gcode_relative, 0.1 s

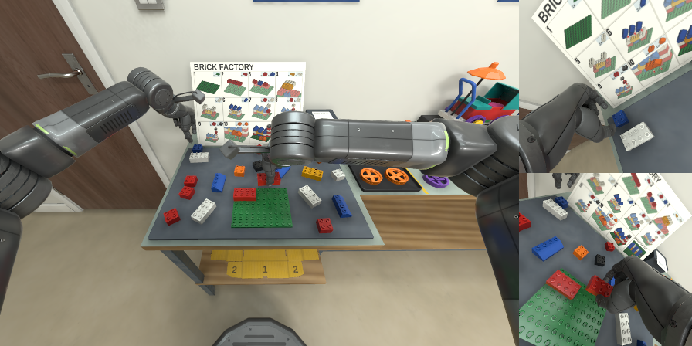R 515 -25 82, 1 0 -100, 100 10 1, 14, tips 15 27 124, 15 68 125, 6 44 65, -10 41 58, -22 41 52. L 712 239 86, 0 0 -100, -100 -2 0, 21, tips 15 -22 124, 15 -72 126, 6 -43 74, -10 -41 66, -21 -39 59. Base. Head 0 34. Camera 185 1 436, 70 0 -72, 0 -100 0

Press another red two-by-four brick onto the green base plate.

T1 G91 G1 X-3.1 Y0.4 Z-2.4 A0.1 B0.4 C-0.8 S0.2
T2 G91 G1 X0.3 Y-0.5 Z-2.8 A0.0 B0.0 C0.0 S20.4
